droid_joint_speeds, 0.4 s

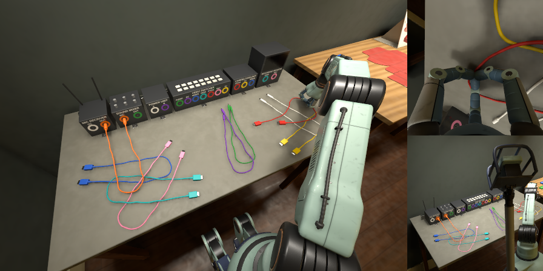R joints 53 55 48 12 52 -146, 441 -594 9, 20 -23 -95, 3 97 -23, 0, tips 0 -9 133, 6 4 133, -6 4 134. Torso joints 166. Base. Camera 48 180 589, 56 -25 -79, -41 -91 0

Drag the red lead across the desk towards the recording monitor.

[0.00, -0.01, 0.01, 0.00, 0.00, 0.00, 1.00, 0.000, 0.000, 0.000, 0.000, 0.000, 0.000, 0.000, 0.000, 0.000, 0.000, 0.000, 0.000, 0.000]
